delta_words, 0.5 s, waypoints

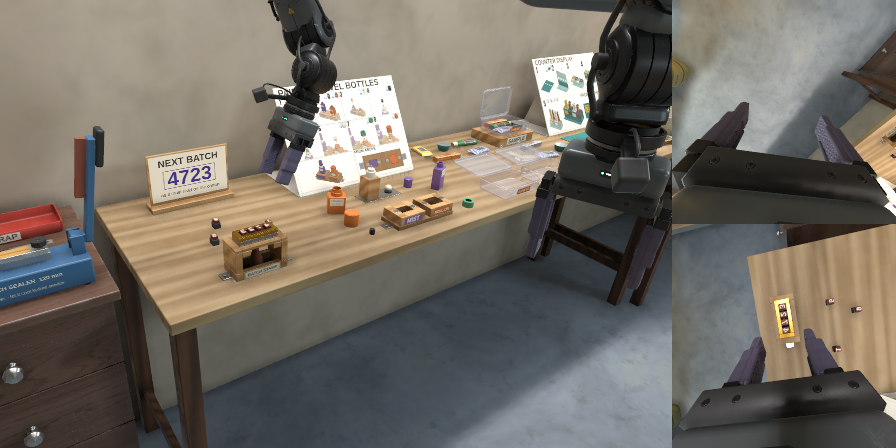R -100 411 970, -34 91 -24, -58 0 81, 55. L 288 291 490, -1 100 0, -85 0 53, 94. Base. Camera 620, 2 47 88, 100 -5 0

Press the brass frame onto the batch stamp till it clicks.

done
